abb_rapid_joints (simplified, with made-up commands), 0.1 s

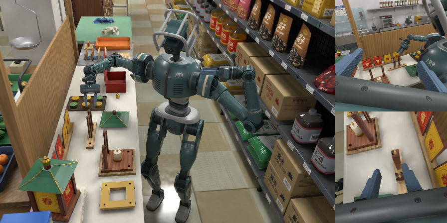R joints 113 122 -107 129 -79 62 -29, 328 -404 212, 56 37 -74, 55 -84 -1, 43. L joints 34 60 38 128 -39 76 -21, 235 233 548, 24 -97 -7, -93 -20 -32, 110. Torso joints 457. Base. Camera 1482 619 1154, -76 -35 -55, -43 90 4
T_ROB_R: MoveAbsJ [113.4,122.2,-107.3,128.7,-78.5,62.1,-28.6], v10, fine, tool0;
T_ROB_R: g_MoveTo 42.5;
T_ROB_L: MoveAbsJ [33.8,60.4,37.8,127.6,-38.6,75.9,-21.3], v10, fine, tool0;
T_ROB_L: g_MoveTo 110.0;
Set_torso [457.3];
Set_base [0.0,0.0,0.0];

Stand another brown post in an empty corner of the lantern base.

T_ROB_R: MoveAbsJ [112.7,125.3,-108.2,125.3,-76.7,62.7,-36.0], v300, fine, tool0;
T_ROB_L: MoveAbsJ [33.9,60.5,37.7,127.5,-38.6,75.9,-21.3], v10, fine, tool0;
Set_base [-0.2,0.1,0.0];
